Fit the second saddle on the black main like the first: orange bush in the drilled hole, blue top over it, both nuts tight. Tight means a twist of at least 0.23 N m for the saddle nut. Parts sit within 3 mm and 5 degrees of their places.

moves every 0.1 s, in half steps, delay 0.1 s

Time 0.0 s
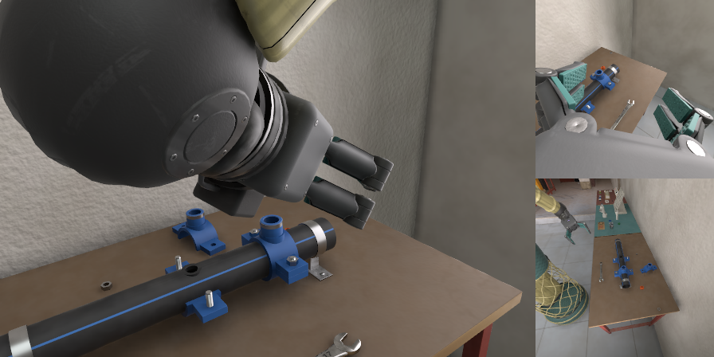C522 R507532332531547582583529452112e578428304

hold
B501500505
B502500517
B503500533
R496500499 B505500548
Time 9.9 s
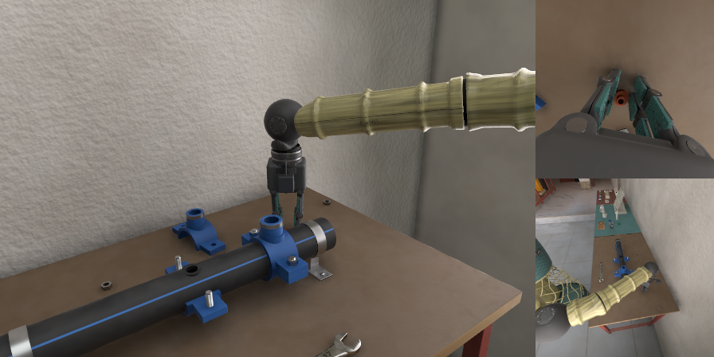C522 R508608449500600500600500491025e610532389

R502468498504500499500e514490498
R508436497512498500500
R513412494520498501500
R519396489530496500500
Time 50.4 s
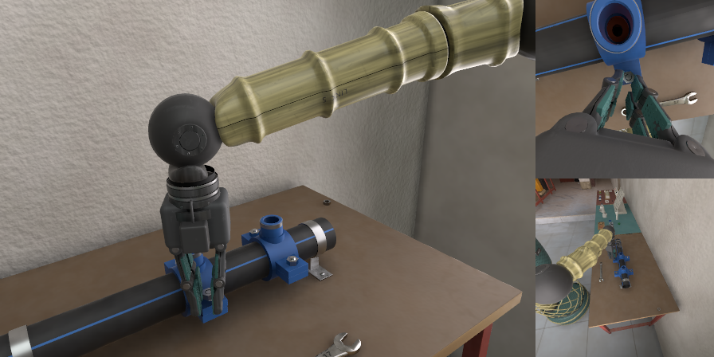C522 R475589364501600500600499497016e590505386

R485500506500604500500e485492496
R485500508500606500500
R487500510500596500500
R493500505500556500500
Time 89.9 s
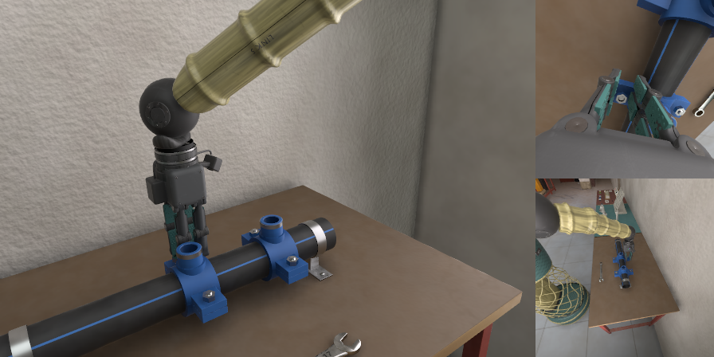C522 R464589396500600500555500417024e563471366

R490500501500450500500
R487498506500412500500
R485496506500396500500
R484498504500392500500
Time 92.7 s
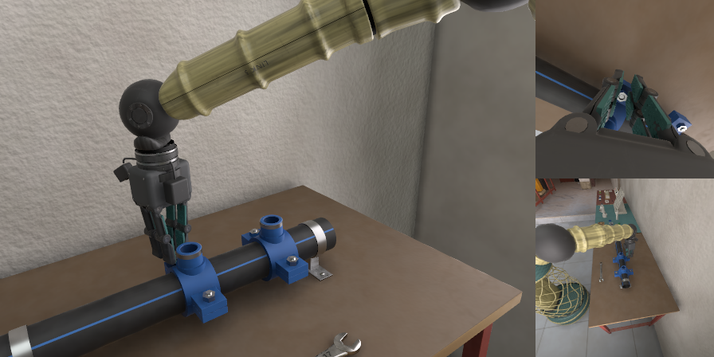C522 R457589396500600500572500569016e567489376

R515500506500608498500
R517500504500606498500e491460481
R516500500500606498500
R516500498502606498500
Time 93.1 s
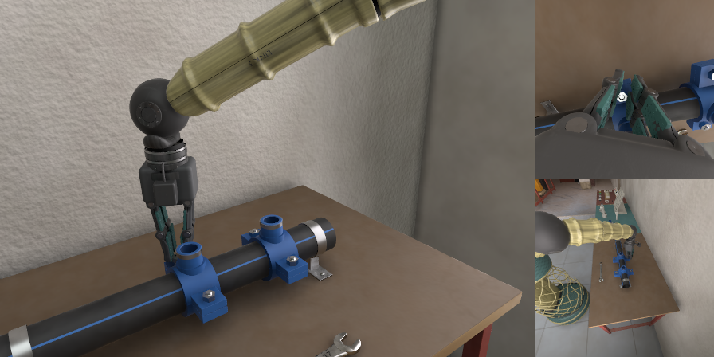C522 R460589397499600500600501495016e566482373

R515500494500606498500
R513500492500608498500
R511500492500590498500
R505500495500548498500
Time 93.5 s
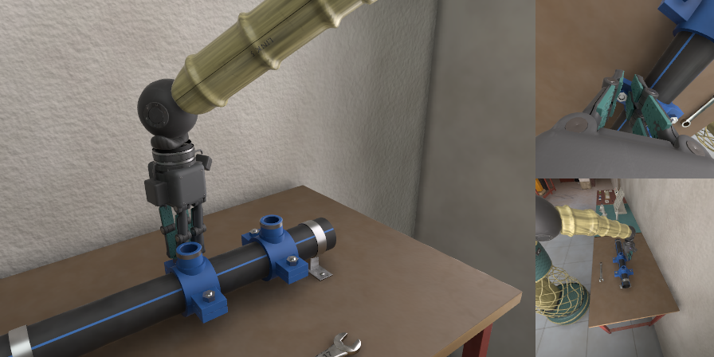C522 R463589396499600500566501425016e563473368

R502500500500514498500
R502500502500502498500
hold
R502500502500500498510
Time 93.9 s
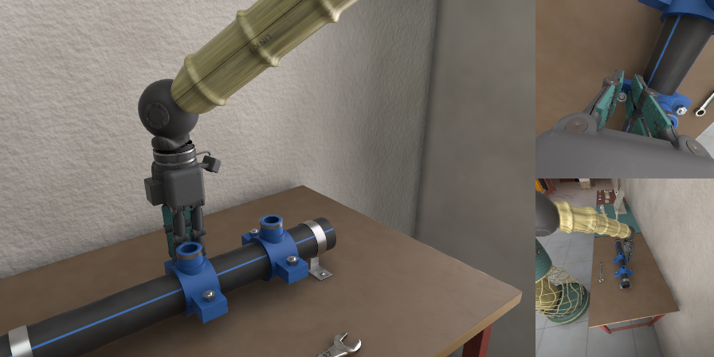C522 R463589395499600500555500417016e562470366

R502500502500500498508
hold
hold
R496498501500482500500e507512509
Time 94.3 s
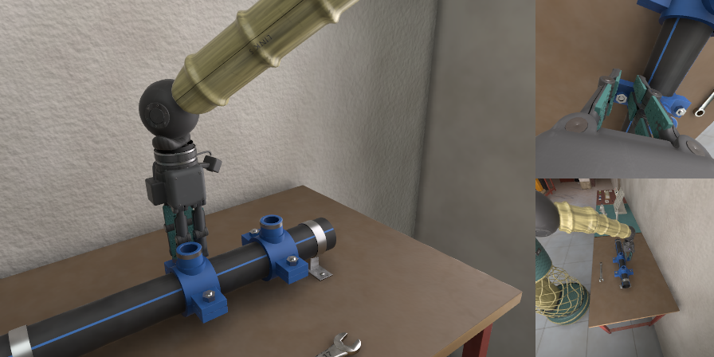C522 R464589396500600500555500416024e562470366

R493496505500440500500
R489498510500406500500
R485498508500394500500
R484500504500394500500
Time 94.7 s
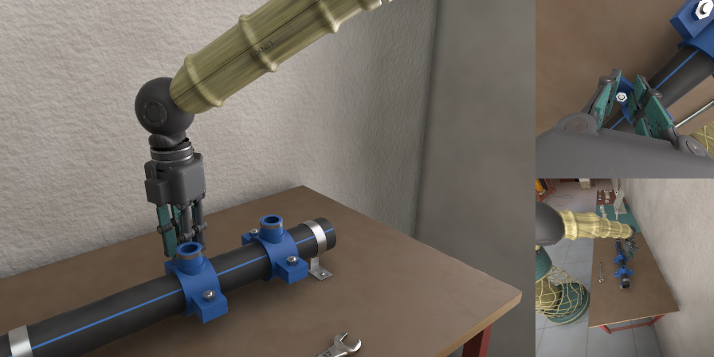C522 R462589397501600500589499454024e565476369

R484500500500394502500
R484500498500394502500
R485500496500392500500
R485500492500392500500
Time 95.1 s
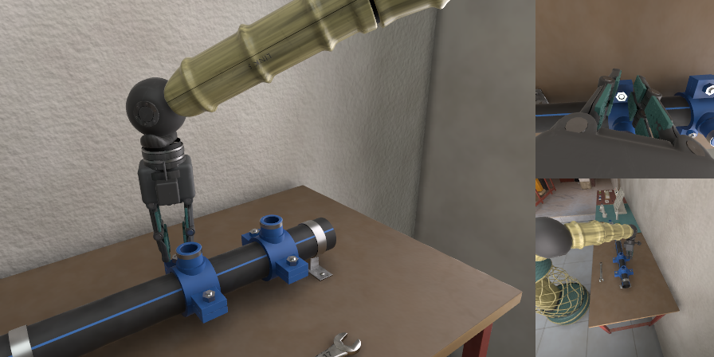C522 R458588397500600500595500533024e567485374

R486500488500394500500
R490500487500392502500
R494500485500394502500
R496500484500394500500
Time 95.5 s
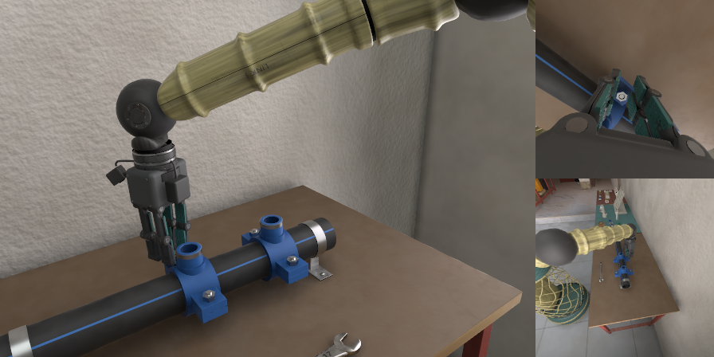C522 R456589395500600500541500591024e568492377

R497500482500392500500
R502502484500392500500
R506502485500400500485
R505502491500436500500
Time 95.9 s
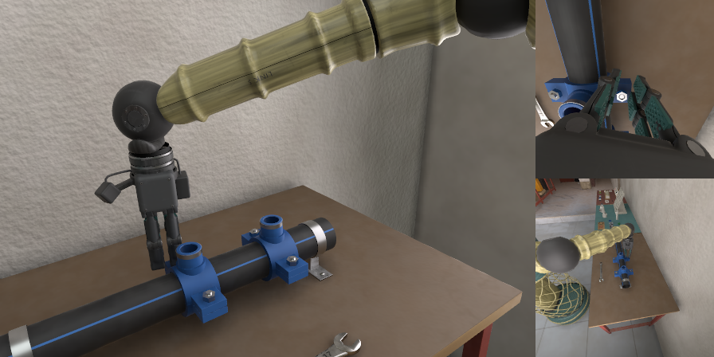C522 R456589391500600500462500592024e570497379

R499500496500476500500
hold
R498500498500506500500
R497500505500542500500e491478491
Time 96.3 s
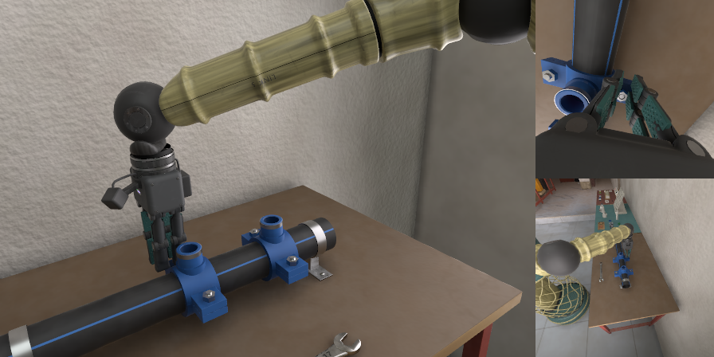C522 R456589391500600500445499583016e571498380

R496500511500582500500e480464485
R496500513500604500500e480468485
R498500514500608500500e484472486
R502500516500606500500
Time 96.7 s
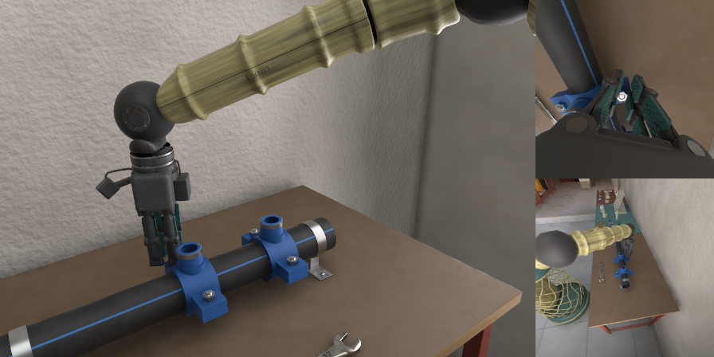C522 R455589393500600500504500600016e568493377

R504500516500606500500
R508500513500608498500
R510500513500606498500
R512500510500606500500
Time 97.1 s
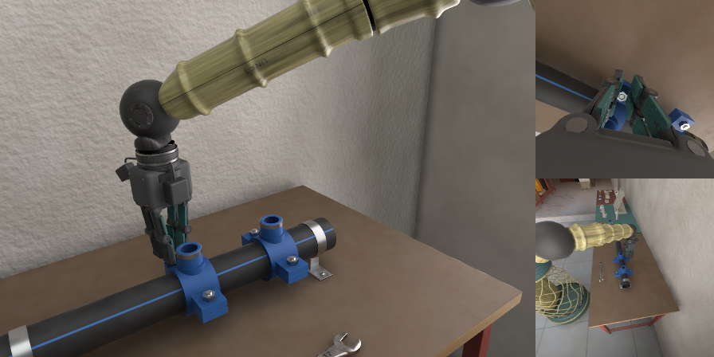C522 R457589396500600500575500566016e566487375

R515500506502606500500
R515500504502608498500
R516500502502608498500
R516500498502606498500e484456474
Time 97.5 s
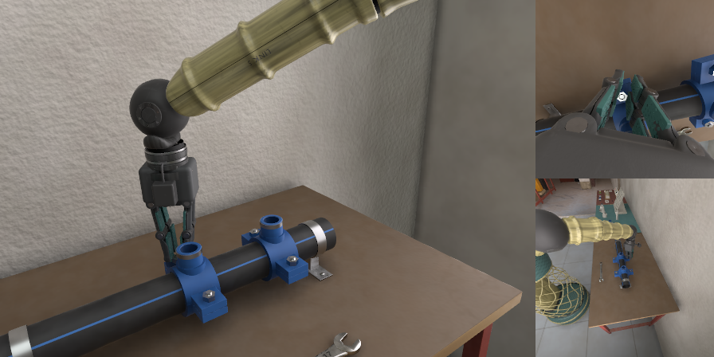C522 R460589397500600500600500490016e565481372

R516500496500606498500e479452469
R513500492500606498500e477454467
R511500492500582498500
R506500497500538498500
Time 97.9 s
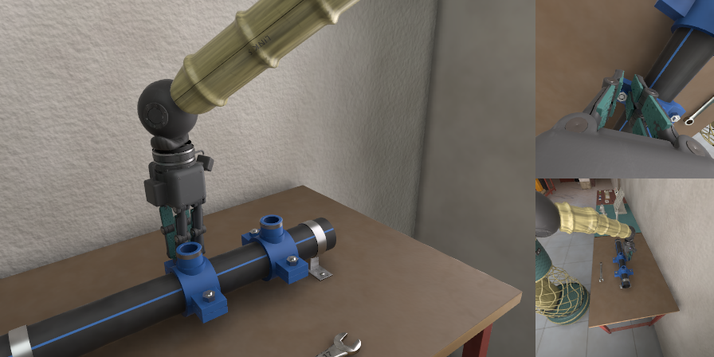C522 R463589395499600500563501423016e562471366

R502500502500510498500
R502500502
hold
R502500502500498498510
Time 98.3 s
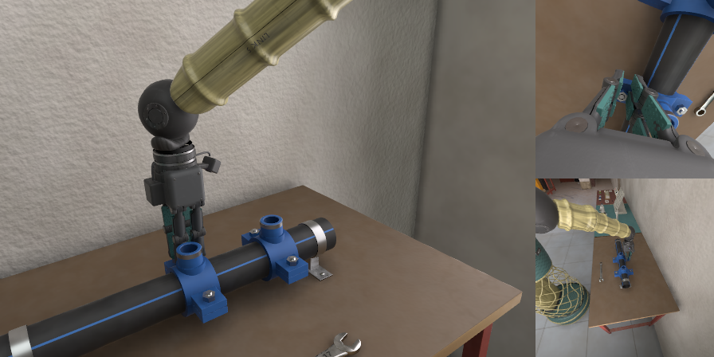C522 R463589395499600500555500417016e561469364

R502500502500498498508
hold
hold
R496498501500476500500e512518514
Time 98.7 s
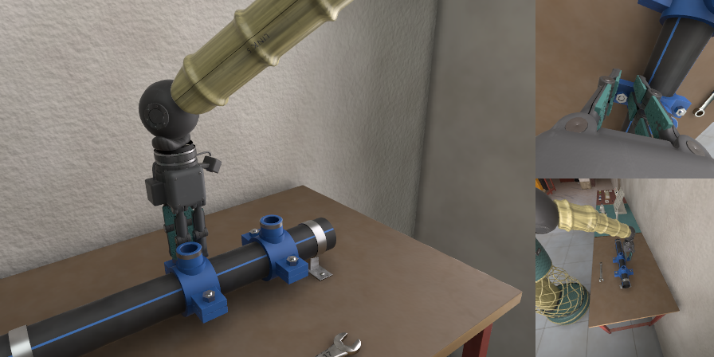C522 R463589395500600500555500417024e561469365

R493496507500432500500
R490498512500402500500
R485500506500394500500
R484500502500394500500
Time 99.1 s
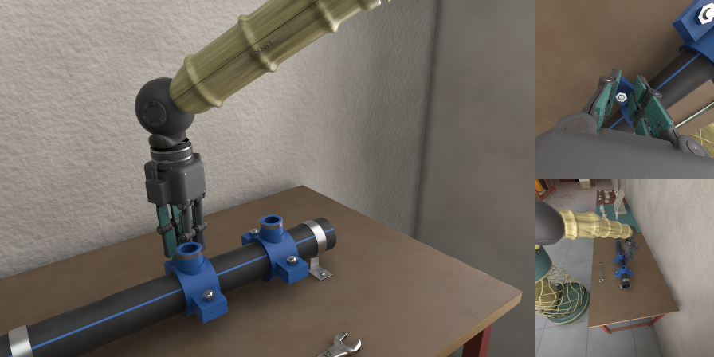C522 R462589397501600500590499457024e564475369

R484498500500392500500
R486500498500394502500
R485502496500394502500
R485500492500392500500
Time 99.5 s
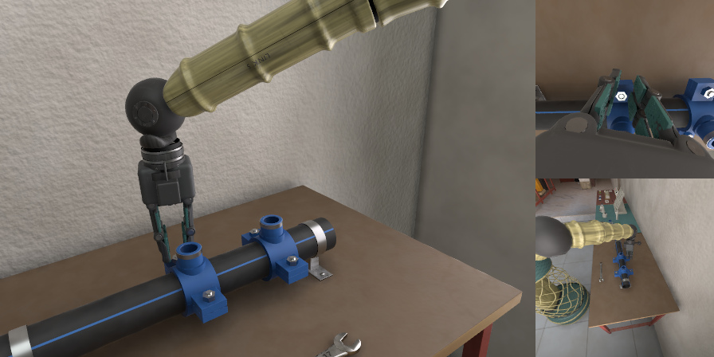C522 R458589397500600500593500536024e566484374

R486500488500392500500
R490500485500394502500
R494500485500394502500
R498500484500394500500
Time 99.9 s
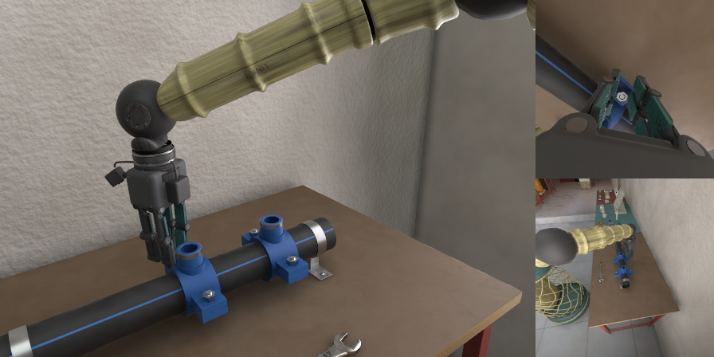C522 R456589394500600500537500593024e568491377

R500502484500394500500
R502502484500394500500
R504502485500404500485
R503502492500442500500
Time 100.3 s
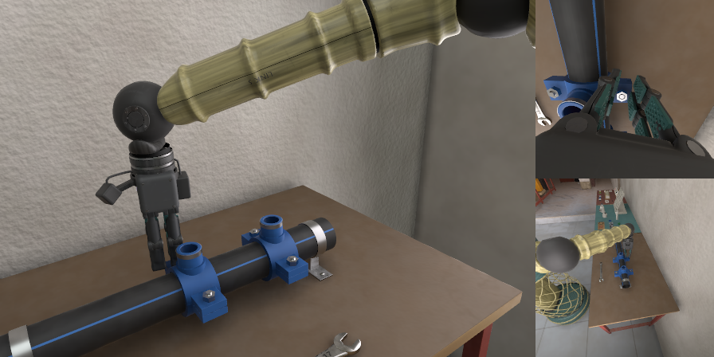C522 R456589391500600500459500591024e570496379

hold
R500500498
R498500500500512500500e495486495
R497500507500550500500e482468486
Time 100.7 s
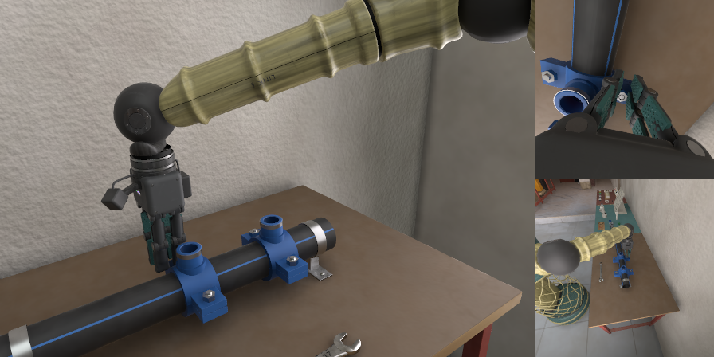C522 R456589391500600500445499584016e571498380

R496500511500588500500
R496500515500604500500
R500500516500606500500
R502500516500606500500
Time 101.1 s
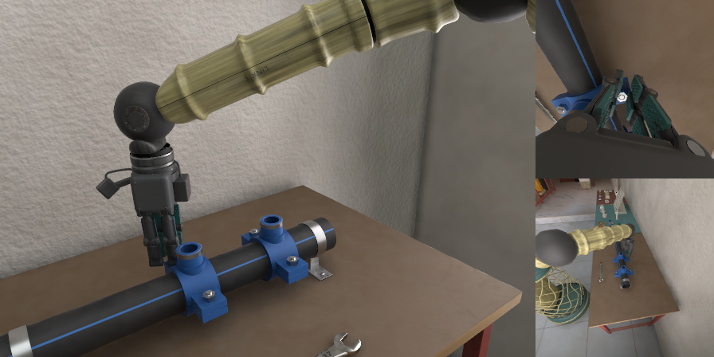C522 R455589393500600500507500600016e568492377

R506500515500608500500
R510500513500608500500
R512500510500606498500e487466484
R513500508500606498500
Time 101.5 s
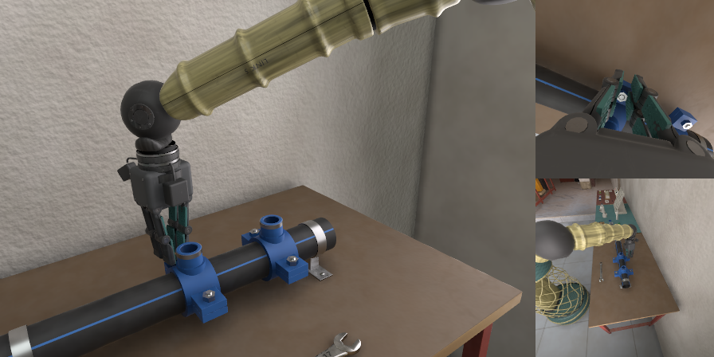C522 R457589396499600500578501563016e566487375

R515500506502608498500
R517500504500608498500
R516500500500606498500
R516500498502604498500
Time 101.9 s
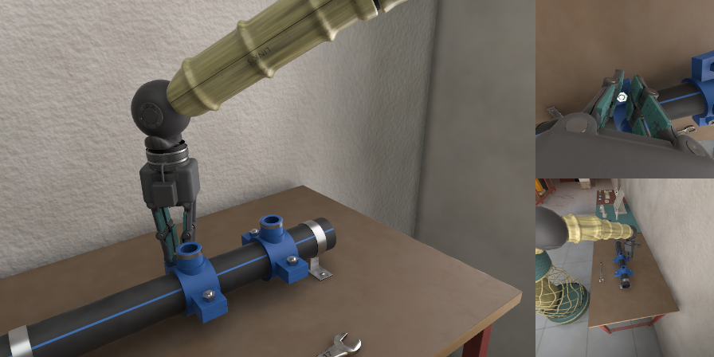C522 R460589397499600500599501486016e565479371

R515500494500606498500e477454467
R513500492499606496500e472454464
R509500493499576496500
R504500497500530498500
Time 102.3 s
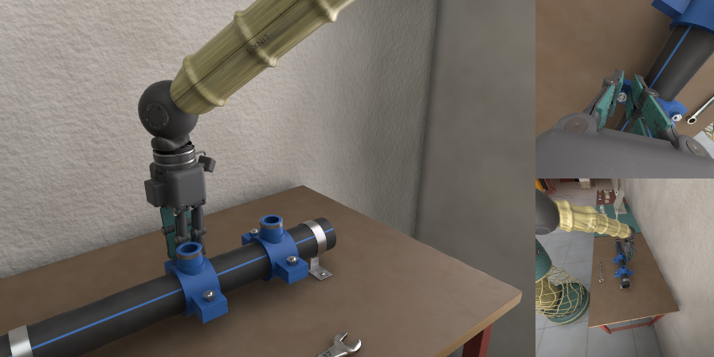C522 R463589395499600500561500421016e561470365

R502500502500506498500
hold
R502500502500500498510
R502500502500498498508
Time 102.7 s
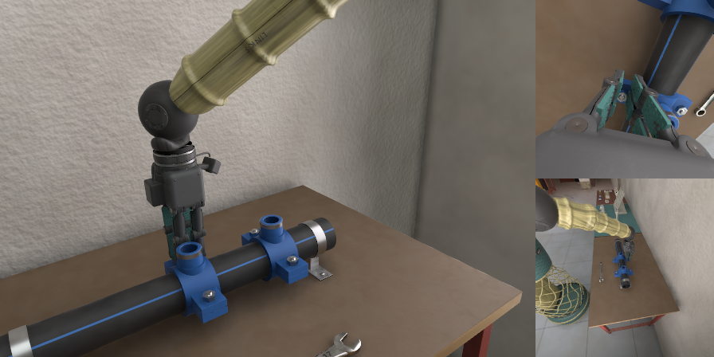C522 R463589395500600500555500416016e560468364

hold
hold
hold
R494498501500468500500e515522518
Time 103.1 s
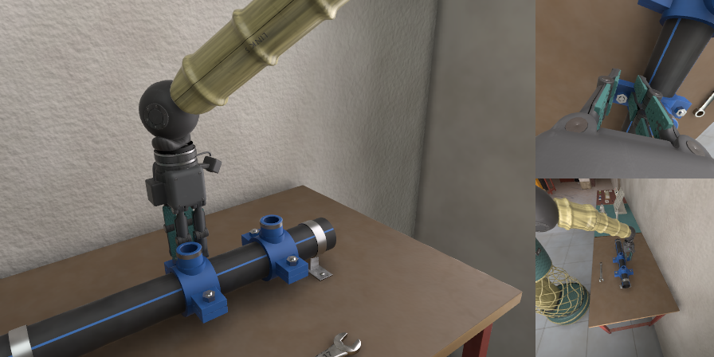C522 R464589396500600500555499417024e560468364

R489496508500424500500
R489498510500398500500
R487500506500392500500
R484498502500394500500
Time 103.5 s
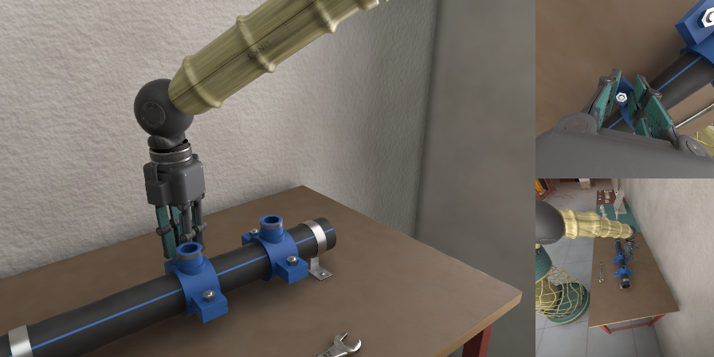C522 R461589397501600500592499461024e563475369

R484498500500394502500
R484502498500392502500
R485502494500392500500
R486500490500394500500
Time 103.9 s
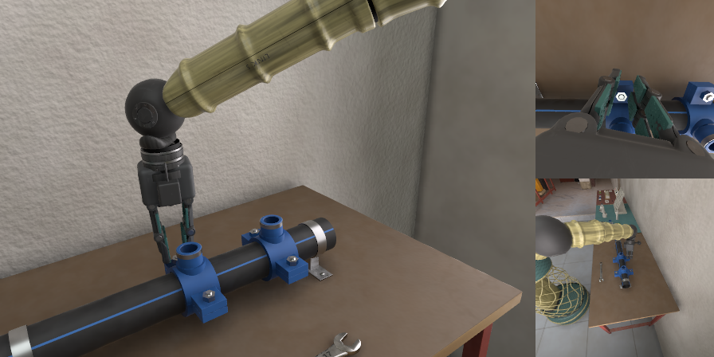C522 R458589397500600500591500541024e566484374

R488500488500394500500e503524510
R492498487500392500500e505522509
R494500485500392500500e510524511
R496500484500394502500e510522511
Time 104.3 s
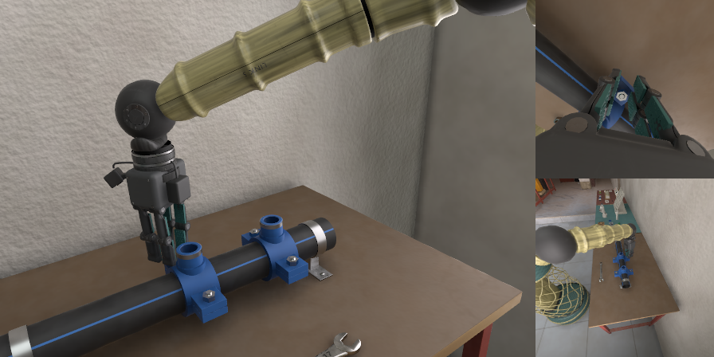C522 R456589394500600501533499594024e567490376

R500500484500394500500
R504502483500392500500
R504504485498410500485
R503504493498452500500
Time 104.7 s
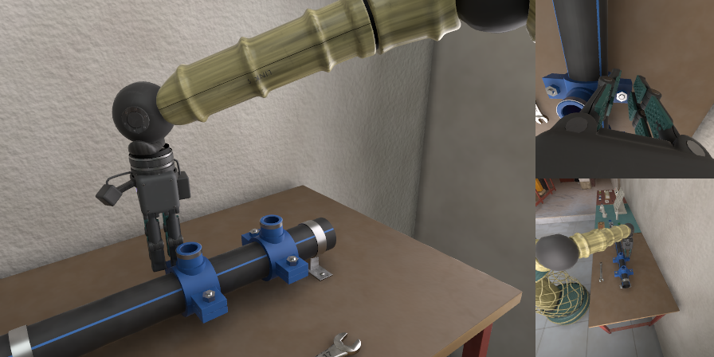C522 R456589391500600501456499590024e569495378

R502502498500486500500
hold
hold
hold
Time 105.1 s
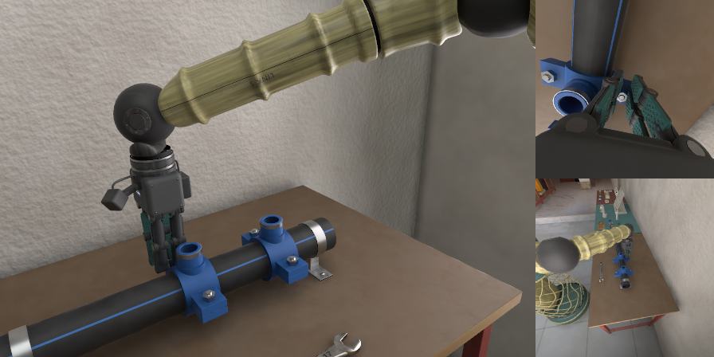C522 R456589391500600500444500583016e570496379

R498500500500518500500e493490495
R497500507500560500500e484474488
R496500513500592500500
R498500514500606500500
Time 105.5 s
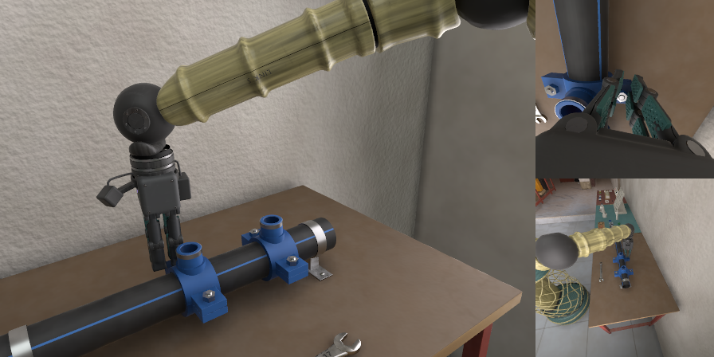C522 R455589392500600500471500596016e569494378

R500500516500608500500
R504500516500606498500
R508500513500606498500e487468484
R510500513502608498500
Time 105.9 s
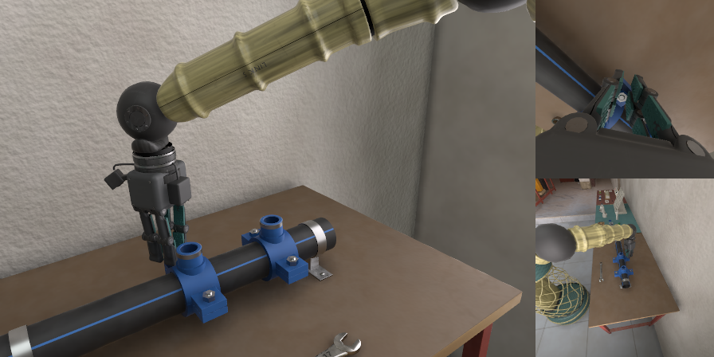C522 R456589395500600500550500587016e566489376

R512500510502606498500
R513500508500606498500
R515500504500606498500
R516500502502606498500
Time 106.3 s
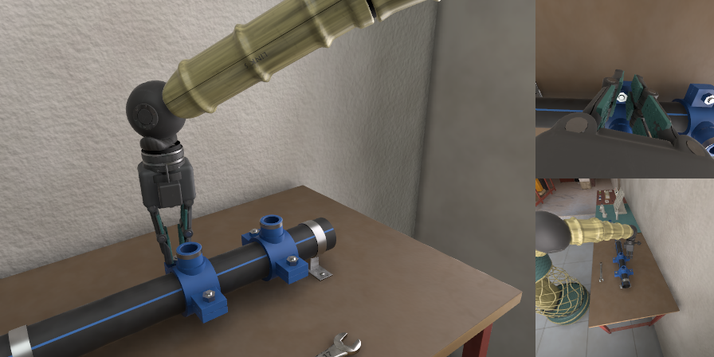C522 R459590397500600500597501523016e564482372

R516500498502606498500
R516500496500608498500e480454471
R515500492500610498500
R513500490500604498500
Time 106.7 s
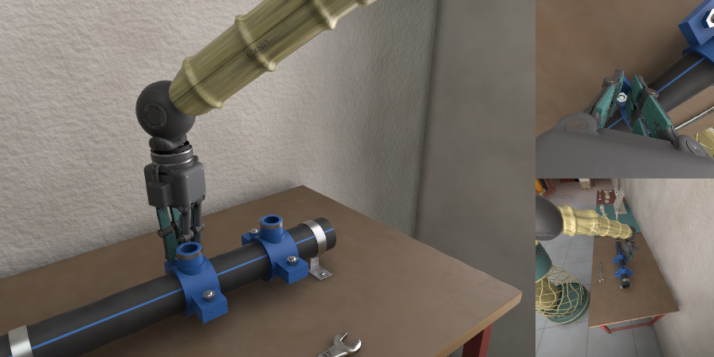C522 R462590396499600500583501444016e562473367

R507498495500564498500
R504498499499520496500
R502498502500504498500
hold
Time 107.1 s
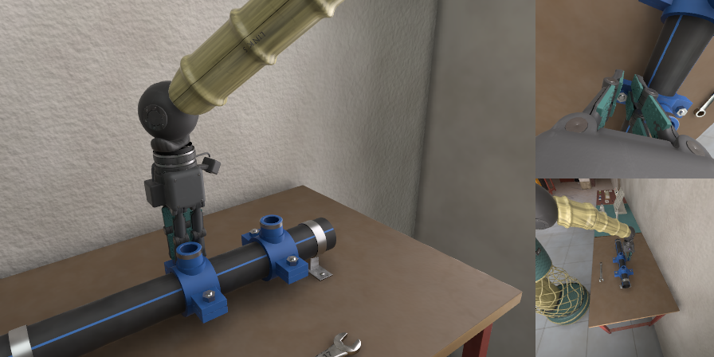C522 R463590395500600500555500417016e559467363

hold
R500498502500498500510
R500498502500498500508
hold
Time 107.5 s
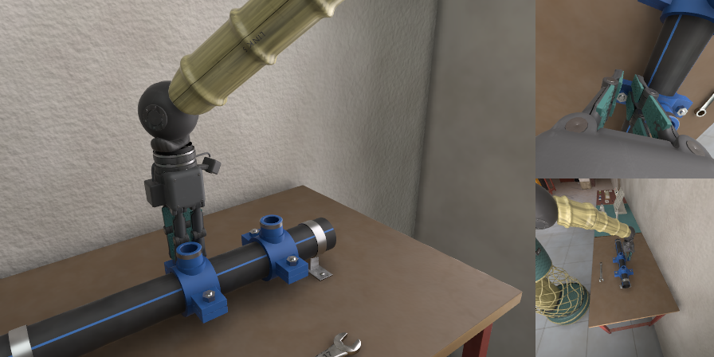C522 R463590395500600500555500417024e559467363

hold
R500500500500492500500
R494498503500454500500e517526522
R491498507500414500500
